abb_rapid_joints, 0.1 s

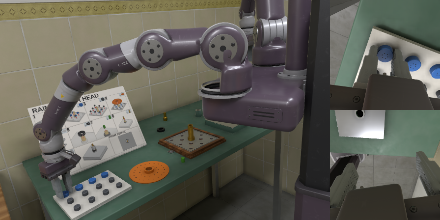R joints 56 16 16 107 1 40 -57, 263 -490 315, 0 0 -100, 0 -100 0, 94. L joints 26 88 1 49 0 42 -25, 533 417 29, -1 0 -100, 2 -100 0, 24. Torso joints 852. Base. Camera -211 756 510, 61 -73 -31, -79 -61 -10
T_ROB_R: MoveAbsJ [56.4,16.4,16.2,106.9,0.6,40.4,-56.9], vmax, fine, tool0;
T_ROB_R: g_MoveTo 94.0;
T_ROB_L: MoveAbsJ [25.9,87.7,0.9,49.3,0.2,42.4,-25.1], vmax, fine, tool0;
T_ROB_L: g_MoveTo 24.4;
Set_torso [852.3];
Set_base [0.0,0.0,0.0];

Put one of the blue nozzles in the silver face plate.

T_ROB_L: MoveAbsJ [25.9,88.0,0.7,48.9,0.2,42.7,-25.0], vmax, fine, tool0;
T_ROB_L: g_MoveTo 0.0;
Set_base [-0.1,0.1,0.0];
